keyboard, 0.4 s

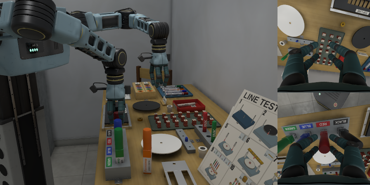R -87 348 840, 0 100 0, 1 0 100, 28, tips 19 -22 131, 19 22 131, -19 22 131, -19 -23 131. L 82 271 1039, 1 100 0, -28 0 96, 26, tips 19 21 131, 19 -21 131, -19 -20 131, -19 20 131. Base. Camera 487, -1 29 96, 100 2 0

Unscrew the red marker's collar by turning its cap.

R> x13 thumb 0 8 0 index 0 -7 0 middle 0 -8 0 ring 0 8 0
